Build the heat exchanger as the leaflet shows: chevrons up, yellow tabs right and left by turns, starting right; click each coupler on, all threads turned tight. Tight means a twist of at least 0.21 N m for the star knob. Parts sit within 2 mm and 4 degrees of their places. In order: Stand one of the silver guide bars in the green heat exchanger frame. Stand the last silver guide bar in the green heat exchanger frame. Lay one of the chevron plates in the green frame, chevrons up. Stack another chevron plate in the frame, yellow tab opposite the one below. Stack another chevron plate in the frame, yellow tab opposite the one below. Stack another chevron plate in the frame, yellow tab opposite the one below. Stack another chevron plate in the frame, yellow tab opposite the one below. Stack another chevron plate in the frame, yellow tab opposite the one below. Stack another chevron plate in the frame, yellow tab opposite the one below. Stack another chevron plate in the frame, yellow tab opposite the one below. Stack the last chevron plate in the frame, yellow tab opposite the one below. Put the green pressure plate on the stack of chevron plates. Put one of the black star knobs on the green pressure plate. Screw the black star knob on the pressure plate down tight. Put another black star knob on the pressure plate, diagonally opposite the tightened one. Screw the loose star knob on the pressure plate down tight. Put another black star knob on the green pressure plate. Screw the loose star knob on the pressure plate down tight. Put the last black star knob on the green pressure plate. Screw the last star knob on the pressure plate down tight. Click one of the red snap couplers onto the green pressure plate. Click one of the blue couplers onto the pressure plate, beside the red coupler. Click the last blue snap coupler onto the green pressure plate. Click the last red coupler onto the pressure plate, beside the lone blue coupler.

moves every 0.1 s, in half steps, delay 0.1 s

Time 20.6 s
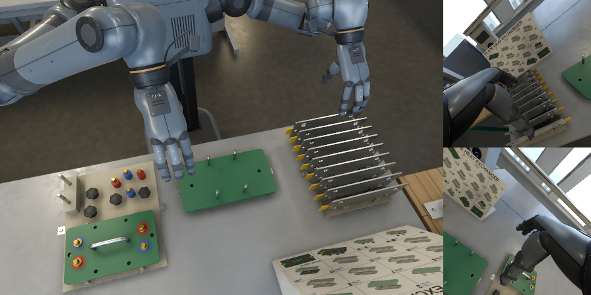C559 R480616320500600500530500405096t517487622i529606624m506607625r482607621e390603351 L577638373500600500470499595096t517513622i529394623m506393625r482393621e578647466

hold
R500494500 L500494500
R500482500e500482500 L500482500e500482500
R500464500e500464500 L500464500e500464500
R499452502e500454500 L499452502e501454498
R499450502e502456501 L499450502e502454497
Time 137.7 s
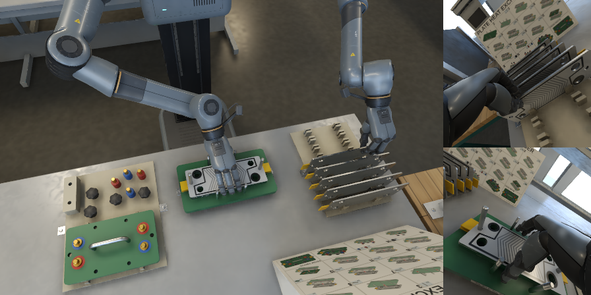C559 R510689340518598492521488403096t517489622i529604624m506606625r482605622e411613378 L612679358502599490476510596000t516460623i524446624m506446624r486457557e598615474

Ri500502500
hold
R500496500 L500496500
R500474500 L500482500
R499446502 L500466500
R499418504497498500500e485450494 L499450502
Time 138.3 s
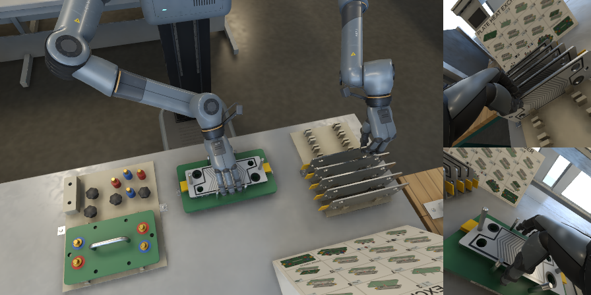C559 R510687340518598492521488403096t517487622i529606623m506607625r482607622e411612378 L612678358502599490476510596000t516460623i524446624m506446624r486457557e598614474

R497404510493498502500e484444495 L496438502
R499416529482498504500e492460497 L488428499
R499436544471498506500e498480499 L476420492500500500500
R498450553465498507500e510488497 L458420489
R499454554464498505500e518488496 L444420481503500502500
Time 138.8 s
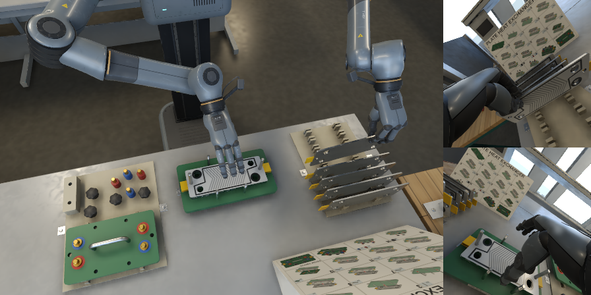C559 R509666345516597479523476406096t517487622i529606623m506607625r482607622e408602377 L609662357503599490475511596000t516461623i524446624m506446624r486457557e600606476

R503462550464496505500 L430438473510502510500
R509462542464496505500 L424452461515504516500
R520470530463496503500 L420472453522506521500
R532474517463496500500 L420482450525508524500
R545480503464496498500e558504499 L417486451525508524500
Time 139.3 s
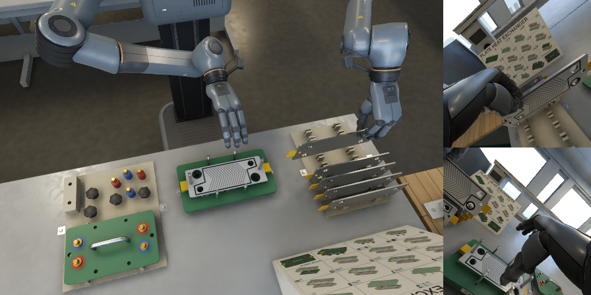C559 R511655356513585449527447420096t517487622i529606623m506607625r482607622e415600376 L591647350493600501477498597000t516460623i524446624m506446624r486457557e598606463

R554482491464496495500e566504502 L417488451525508524500
R563486482463496493500e571508505 L417488451525506524500
R566488479465496494500e568510509 L421490451523506522500
R567490477465496494500e568514513 L434490458518506519500
R568490476463494493500e567516517 L450492470514504515500
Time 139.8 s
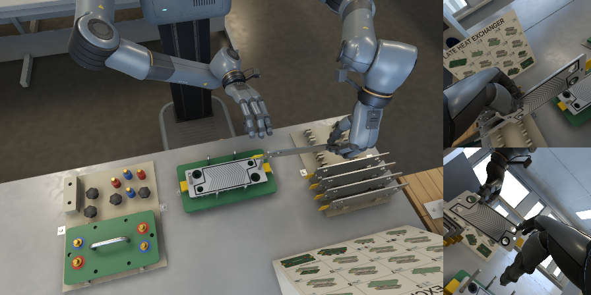C559 R526649352518562424527422443096t517487622i529606623m506607625r482607622e432602377 L568644337473593525487471595000t517460623i524446624m506446623r486457557e588609438

R567488477463494493500e564516521 L474494485508502509500
R564488478466494492500e562518524
R554490481472496494500
R541494485478496496500
R520498493
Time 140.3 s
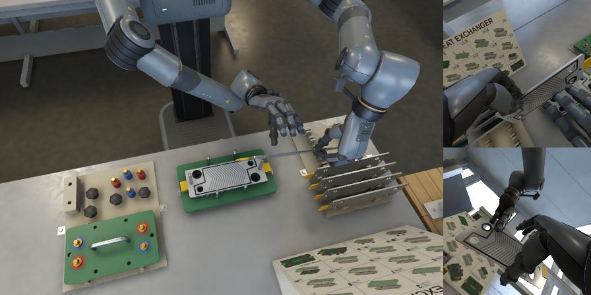C559 R543645345524534409523407471096t517487622i529606623m506607625r482607622e449607383 L561642334467589532492463593000t517460623i524446624m506447623r486457557e582607430

hold
hold
hold
R500498500
hold
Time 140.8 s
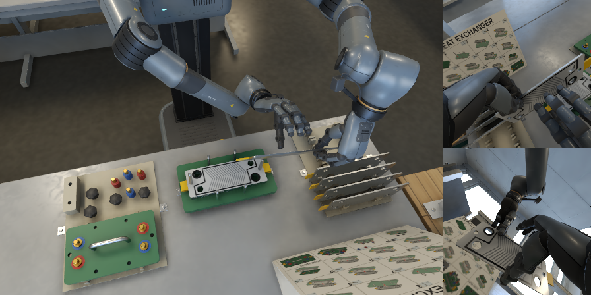C559 R546645344525530408523406476096t517487622i529606623m506607625r482607622e452608384 L561642334467589532492463593000t517460623i524446624m506447623r486457557e583607430

hold
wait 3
Li499518492
hold
hold
hold
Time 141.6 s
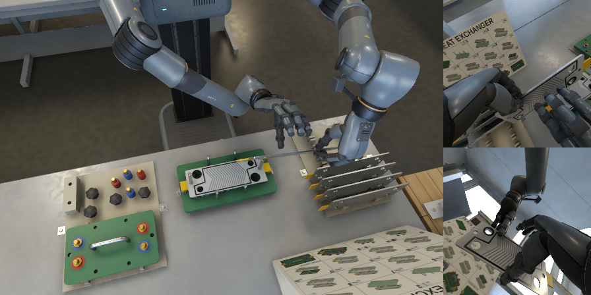C559 R546645344525530408523406476096t517487622i529606623m506607625r482607622e452608384 L561642334467589532492463593000t517461623i524446625m506447623r486457557e583608430

hold
hold
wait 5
R504502491500502500500
R507506480500506500500
R510510473500506500500
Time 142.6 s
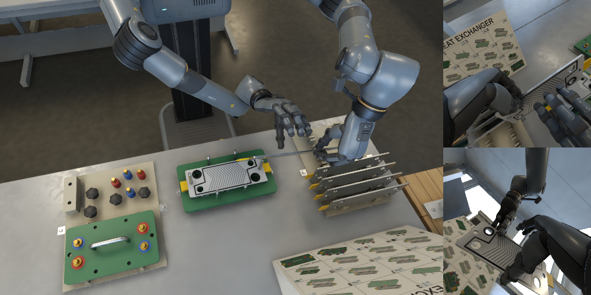C559 R546645344525530408523406476096t517487622i529606623m506607625r482607622e452609384 L561642334467589532492463593000t517461623i524446625m506447623r486457557e583608430

R510512470500504500500
R507514470500504500500
R505514474 Lm500510495
R503510480
R504508485e509500504
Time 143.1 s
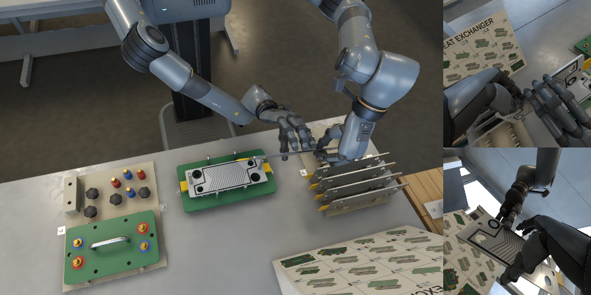C559 R549648336521530407522406475096t517487622i529606623m506607625r482607622e455613387 L561642334467589532492463593000t517461623i524446625m506447623r486457557e583608430

R502504491e506498502
hold
R499500502
hold
Rt500512502i499491502m500495500r500495499
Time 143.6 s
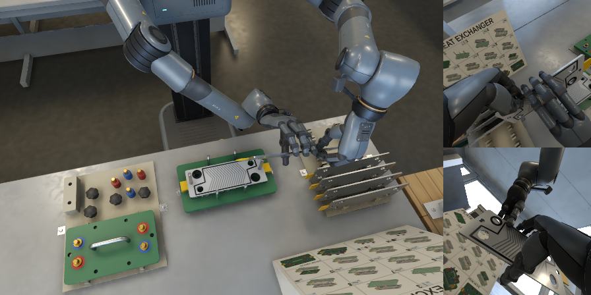C559 R549650334521530407522406475096t517487622i529606623m506607625r482607622e456613387 L561642334467589532492463593000t517460623i524446625m506447623r486457557e583608430

hold
Ri499493501m500496500
Rt500500501i500501500m500496500r500495500
Rt500499500m500496499r501494500
Rm500496499r501494500
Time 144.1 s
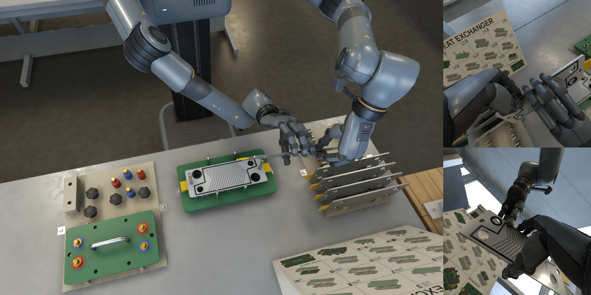C559 R549650334521530407522406475090t516495623i529601624m506601625r483601621e456613387 L561642334467589532492463593000t517461623i524446625m506447623r486457557e583608430

Rt501501500i500498500m500495500r500500501
Rm500494500
Rt500505501i500498501m500499501r500499500
Rt500512502i500496502m500499501r500499500
Rt500518502i499492502m500497500r500499500
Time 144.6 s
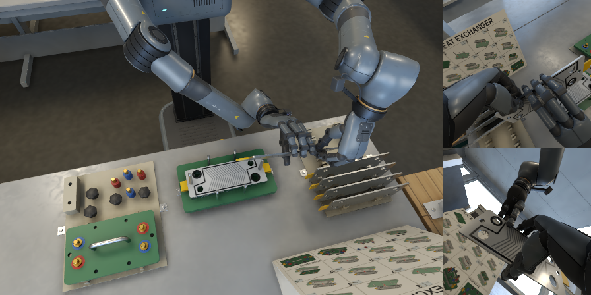C559 R549650334521530407522406475089t517494623i529602625m506597625r483598621e456613387 L561642334467589532492463593000t517460623i524446625m506447623r486457557e583608430

Rt500518502i499489502m500494500r500497500 Li498519491
Rt500515502m500493500
hold
Rr500496501
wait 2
Lt502486495i499510496m500505498
Lt499500500i500501500m500501500
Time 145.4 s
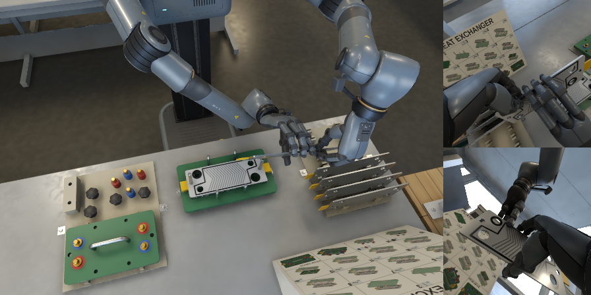C559 R549650334521530407522406475084t517497624i528600625m506596625r483598621e456613387 L561642334467589532492463593000t517461623i524446625m506446623r486457557e583608430

Lt500501500i500499500m500499500
L499500502t500501500i500499500m500498500
Lt500501499i500498499m500498499
Lt500502500i500498500m500497500
Lt500507500i501491500m500492500r500501504
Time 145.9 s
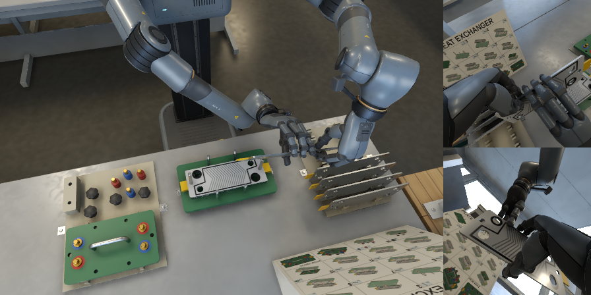C559 R549650334521530407522406475084t517497624i528600625m506596625r483598621e456613387 L561642334467589532492463593004t516463623i524443625m506444623r486457557e583608430

Lt500506500i501493500m500493501r500501505
Li500496500m500496501r500501505
Lr500501505
Lr500501504
Lr500501504
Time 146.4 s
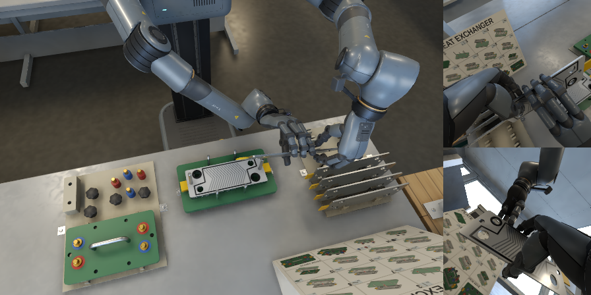C559 R549650334521530407522406475084t517497624i528600625m506596625r483598621e456613387 L561642334467589532492463593016t516469623i525436625m506437625r487459564e583608430

L502492497
L508478493
L519468492497500498500
L536462492494498495500
R496498499504500501500 L554480505490496493500
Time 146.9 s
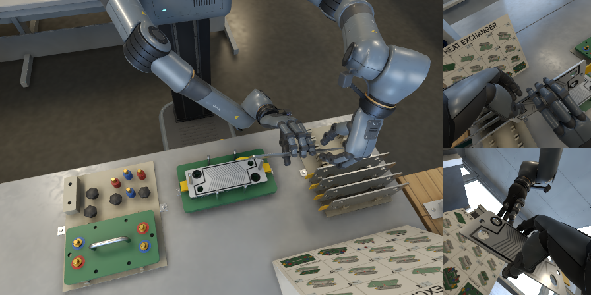C559 R549650334521530407522406475084t517497624i528600625m506596625r483598621e456613387 L564638332468590531491465593016t516469623i525436625m506437625r487460567e582606429

R490500497513502502500 L570514523483494490500
R482500494522502504500 L578544536478494486500
R476498495531502505500 L579552541478492483500e548516586
R470498493534504505500 L577550540478492483500
R469498492535504506500 L574550538478492486500
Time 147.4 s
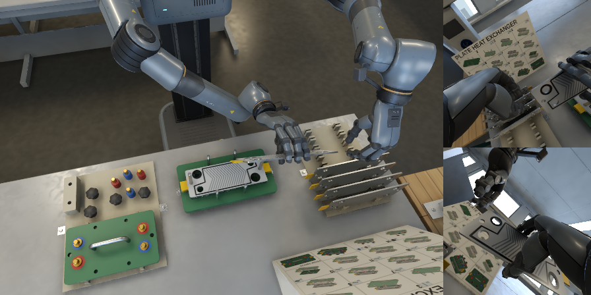C559 R545651333518547414524413457084t517497624i528600625m506596625r483597621e450610383 L584645338477597513482483597016t516469623i525436625m506437625r487460567e591608443

R469500492535504506500e457472481 L574552538478494486500
R472500491535504506500e465470484 L576554539479494484500
R473500493535504506500 L575560536481494486500
R472500491534504505500 L569566531483494490500
R467504491534502505500 L555566523489496494500
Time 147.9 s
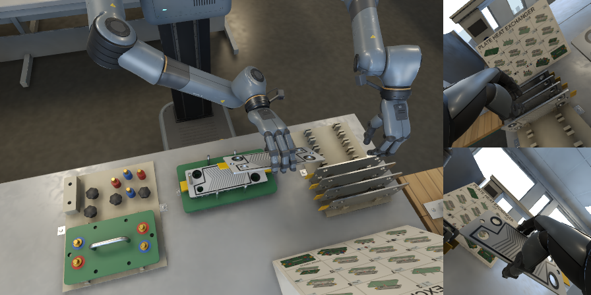C559 R537652331513573433526433431084t517497624i528600625m506596625r483597621e440603379 L605660347490599493476504597016t516469623i525436625m506437625r487460567e598611463

R464510488535502506500 L541558515495498496500
R460516487536504505500e458482493 L524542508
R454522488536504502500
R450528487534504501500
R444538485536504502500
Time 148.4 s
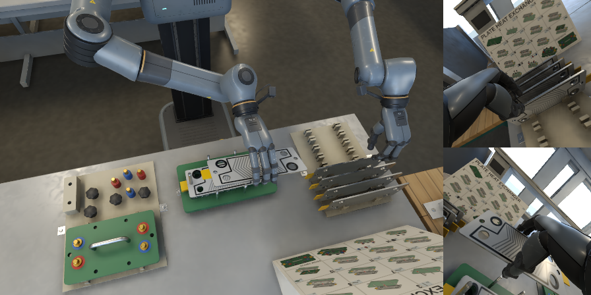C559 R526657329509591460526459412084t517497624i528600625m506596625r483598621e428599376 L612671350492599489475508596016t516469623i525436625m506437625r487460567e597614467

R444538485533504502500
R451534489527502500500e464498498 L500500500
R464526491520502500500
R478514493514502501500
R487506498
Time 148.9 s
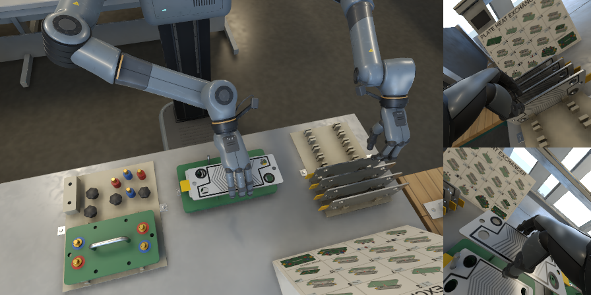C559 R514666327508598484524483404084t517497624i528600625m506596625r483598621e417600376 L612671350492599489475508596016t516469623i525436625m506437625r487460567e598615467

R494502498
R500500500500500500500
hold
hold
hold
hold
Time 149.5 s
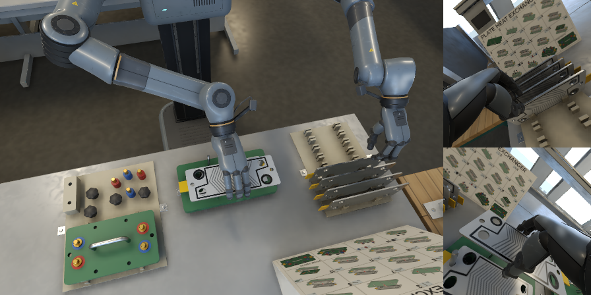C559 R513667327508599486524485404084t517497624i528600625m506596625r483598621e417600376 L612671350492599489475508596016t516469623i525436625m506437625r487460567e598615467

hold
R495506514 L500508500
R490516530 L500520500
R487526545501500498500 L500530500
R486528552e483510502 L498532499498500499500
R487526548t502515502i500491502m500495500r500497501 L500528497
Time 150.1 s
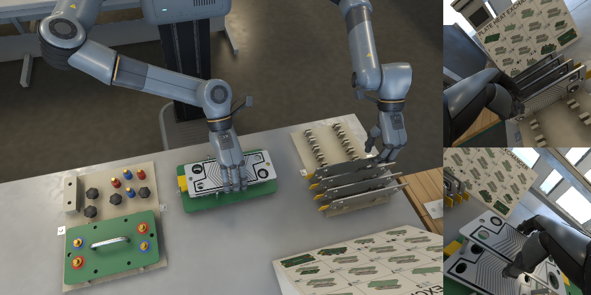C559 R511671334508599487523485404084t517497624i528600625m506596625r483598621e414602376 L612675350492599489475508596016t516469623i525436625m506437625r487460567e597617467

R491520536500498500500 L500522500t500499501i500504500m500503500
R496516519 L500512500t500497501i499506500m500505500
R498512506t500515502i500491502r499498500 L500506500t500496500i499507499m500504500
R499510502 Lt500494500i499507500m500505500
R500510500 Lt500494500i499506500m500505500
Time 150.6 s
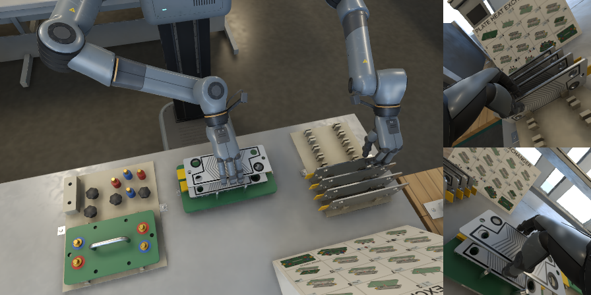C559 R509676340509599487524485404085t518497624i529601625m506596625r483598622e412604377 L612679349492599489475509596008t516466624i524443625m506442624r487460567e596619466

R500510500 Li500505500m500505500
R500510500 Li500503499m500503500
Lt502488496i499507497m500504497r500500499
Lt503477490i499512494m500509494r500500497
Lt504470486i499516493m500512493
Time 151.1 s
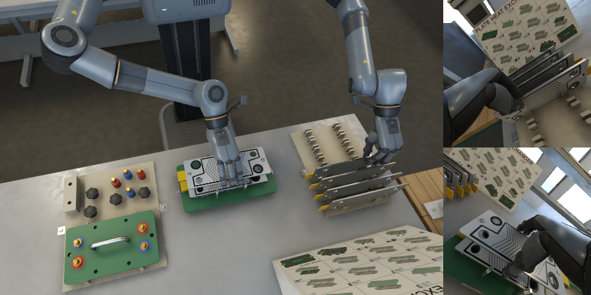C559 R509678340509599487524485404085t517497624i529601625m506597625r483598621e412606377 L612680349492599489475509596000t516462624i524447625m506446624r487460566e596619466

Rt499515501i500490502r500497501 Lt504472486m500512493r500500497
Li499517493m500513493r500500497
Lt505473487r500500497
Ri500491502r499497500 Lr500500497
Ri500491502r499498500
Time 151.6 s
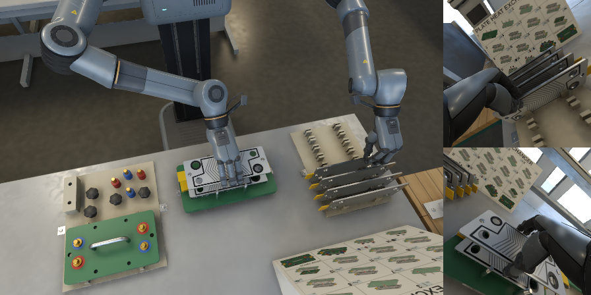C559 R509678340509599487524485404083t516499624i528600625m506596625r483598622e412606377 L612680349492599489475509596000t516461623i524447625m506446624r487459561e596619466

Ri500491502r499497500 Lr500499497
Ri500490502r500497501
Ri500490502r500496501
Ri500490502r500497501 Lr500499498
Rt501513502i500491502r499498500
Ri500491502r499498500
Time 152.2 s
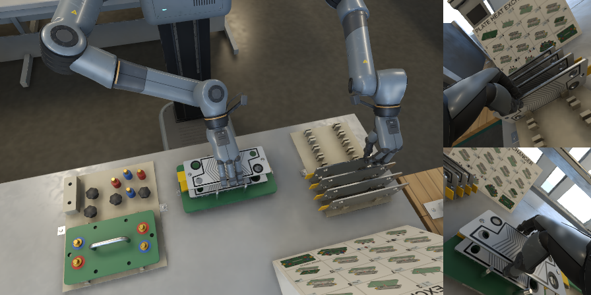C559 R509678340509599487524485404083t516499624i528600625m506596625r483598622e412606377 L612680349492599489475509596000t516461623i524447625m506446624r487458557e596619466

R499502502i500491502r499498500
R499514502i500491502r499497500
R500528500i500490502r499497500 L499496502
R500540500i500490502r499497500e509518502 L500482500
R499544502500498500500i500490502r499497501e509516502 L500464500
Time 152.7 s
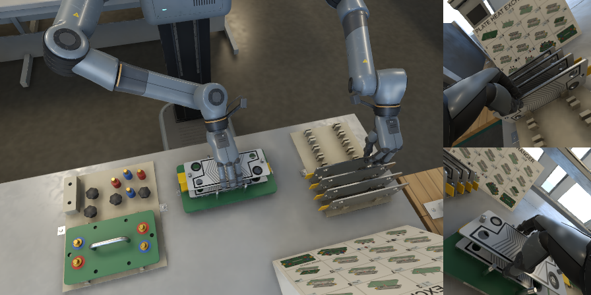C559 R509682340509599487524485404084t517498624i528600625m506596625r483598621e413608377 L612679349492599489475509596000t516461623i524447625m506446624r486458556e596619466

R500536503503498500500i500491502r499496501e506514502 L500442500
R499522502i501491502r499496501e503512502 L497426500
Rt500516502i501491502r499498500e502508501 L490414497
Rt500512501i500493501m500496499r499499500 L481408496500498500500
Rt500504501i500498501m500499500 L475408496495494506500
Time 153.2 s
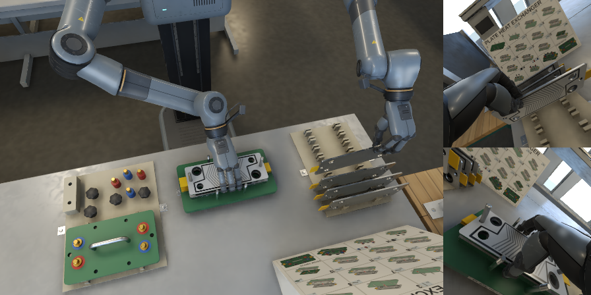C559 R509689340509599489525487404085t516497624i528600625m506596625r483598622e414611378 L611661349493599488474509596000t516461623i524447625m506447624r486458556e598612468

Rt500499500i500501500m500501500r500500501 L473418500490488513500
Rt500499500i500501500m500502500r500501500 L475446504485482516500
R500494500t500499500i500501500m500502500r500502500 L481474506480478520500
R500472500t500499500i500502499m500502500r500503500 L486490509479476522500e503492537
R503442500t500495499i500504499m500507500r499506500 L486492509479476524500e501496536
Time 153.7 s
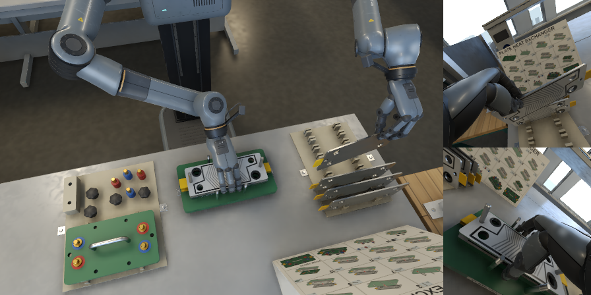C559 R509688340509599488525486404091t516494623i529602625m506599625r483600622e414611378 L605646349483595474458516589000t516461623i524447625m506447624r486458556e599607473

R504414501501502498500t501493498m500508500r499506500 L486490509478476523500e498512536
R508398499502502497500t501495499r500504499 L486492509478476523500i499517492m500511494r500499500e496524532
R526402499505506486500r500502499 L483494510479476522500
R544414501506510475500 L482494507479476522500
R556434502508512469500 L484494508479476524500
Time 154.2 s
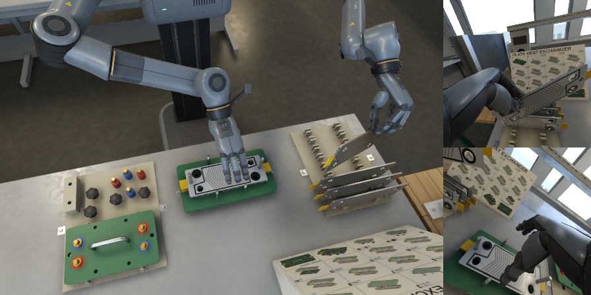C559 R514665340516598490521487403096t517487622i529606624m506607625r482606621e412601377 L600644351473583452436522574000t516461623i524447625m506447624r486457556e599611482

R562448501509512467500 L484494508478476523500
R563456502509514464500e527510497 L484494508478476523500
R563458502509514464500 L484494508479476522500
R563456502509514464500 L482492507479476522500
R562456501509514464500 L482492507478476523500
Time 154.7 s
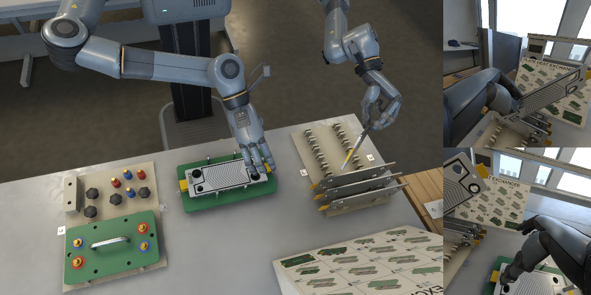C559 R531651341545589495505491401096t517487622i529606624m506607625r482607621e417602376 L596641352470565430417518553000t516461623i524447625m506447624r486457556e593629488

R560458503509514464500 L482494507478476523500
R562458504509512464500e535518503 L482496507479474522500
R565458503509512464500 L480492507479476522500
R563458502508514466500 L480494507479476522500
R562460504509514464500 L482494507479476522500
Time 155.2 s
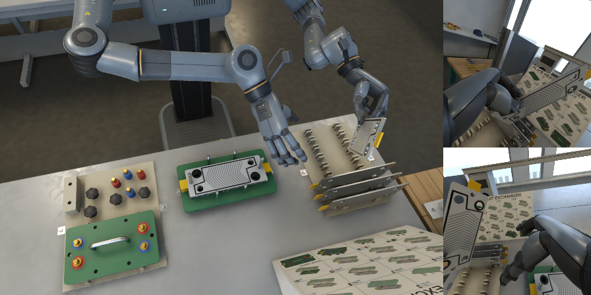C559 R549639341571571495491501400096t517487622i529606624m506607625r482607621e426608377 L592639354477544413405507529000t516461623i524447625m506447624r486457556e580649487

R564458505507514463500e548522513 L481494506478476523500e436552485
R565458503509514464500e552518514 L479494504478476523500e434548481
R565458503509514464500 L479494504479476522500e431544479
R565460506509514464500e561538528 L481494506479476522500e430540477
R564460505508514466500e564540535 L481492506477476520500e432534477
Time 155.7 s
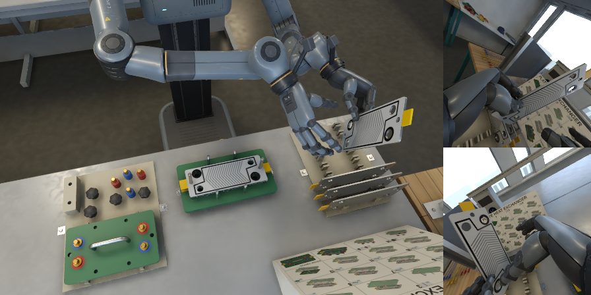C559 R568627341589545489481514403096t517487622i529606624m506607625r482607621e440614381 L587636355491523403401490507000t516461623i524447625m506447624r486457556e563663483

R552468504507512470500 L484494505481480518500
R538476503504508478500 L486496502488486513500
R520486503502506487500 L493498500492492507500
R506494502501502496500
hold
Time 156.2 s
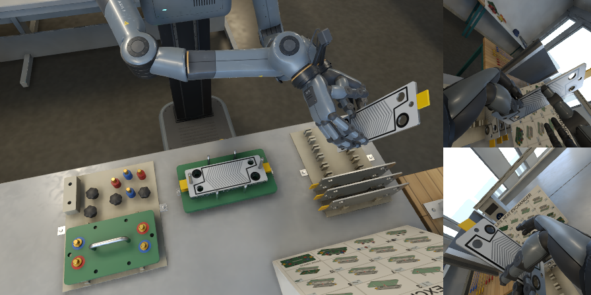C559 R578620342595527484477523405096t517487622i529606624m506607625r482607621e452619387 L585635356503511401402478495000t516461623i524447625m506447624r486457556e550669478

hold
hold
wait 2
R514504498499502494500
R527508497499502492500
R538510499499502492500
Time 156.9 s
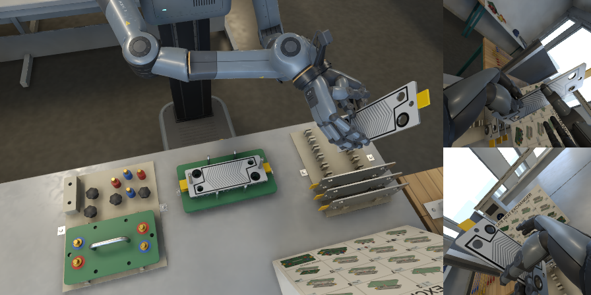C559 R580620342595525483477523405096t517487622i529606624m506607625r482607621e453620388 L584635355502511401402479495000t516461623i524447625m506447624r486457556e550669478

R540508500498502493500
R533506502e532484517
R523504502e523480510
R512500501e512486504 Li499518492m500510495
hold
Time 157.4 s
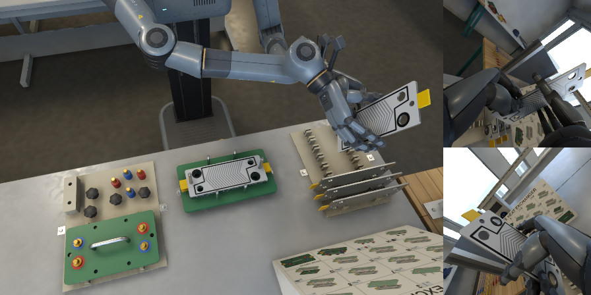C559 R589622342596521482477523405096t517487622i529606624m506607625r482607621e462618393 L585635356502511401402478495000t516461623i524447625m506447624r486457556e550669478

hold
hold
Rt500503501i499494501m500497500r500497500
Rt500505501i499491501m500495500r500495500
Rm500495500r500495500
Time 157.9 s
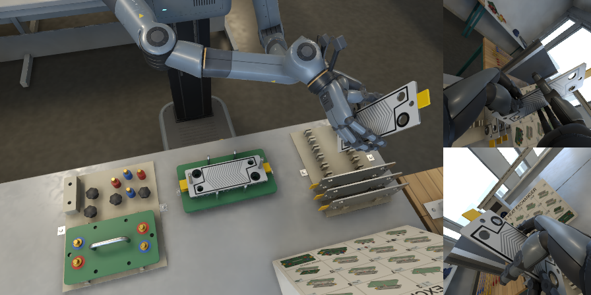C559 R589622341596521482477523405096t517488622i529602624m506605625r482605621e463617393 L585635356502511401402478495000t516461623i524447625m506447624r486457556e550669478

Rt500499499i500500501m500495500r500495500
Rm500495500r500495500
Rt500497500m500495500r500495500
Ri500501500m500495500r500499500
Rm500495500
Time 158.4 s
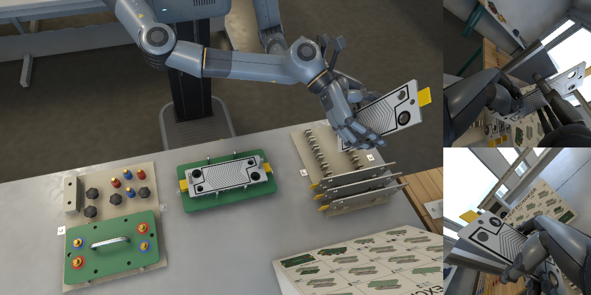C559 R589622341596521482477523405095t517488622i529602625m506597625r483598621e463617393 L585635356502511401402478495000t516461623i524447625m506447624r486457556e550669478

Rm500499500r500501500
Rt500512503i500498501m500499500r500499500
Rt500519504i500494502m500497500r500498500
Rt500521503i499491502m500495500r500497501
Ri499490502m500493500r500495501
Rt500515502
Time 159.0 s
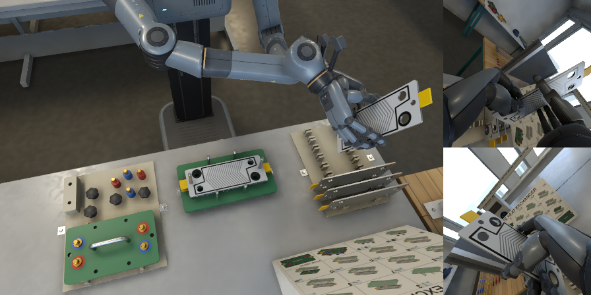C559 R589622341596521482477523405087t517495624i529601625m506597625r483599621e463617393 L585635356502511401402478495000t516461623i524447625m506447624r486457556e550669478

Rm500493500r500496500
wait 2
Lt503485495i499510496m500505498
Lt500499500i500501500m500501500
Lt500501500i500499500m500499500
Lt500501500i500498500m500498500
